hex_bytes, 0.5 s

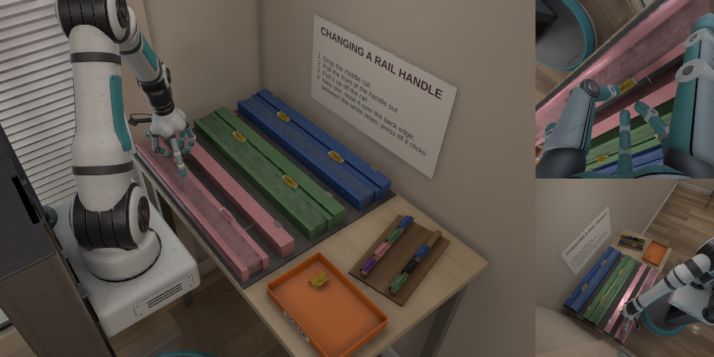R -290 886 1074, 7 100 5, 81 -9 58, 33, tips 0 -25 146, 112 -36 130, 14 19 146, -14 20 147, -112 -37 129. Base. Camera 942, -2 68 73, 100 3 0

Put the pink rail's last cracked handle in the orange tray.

8007E89C1800800800DE68008528008008008007CA7BC8028377A8802800800800800800800
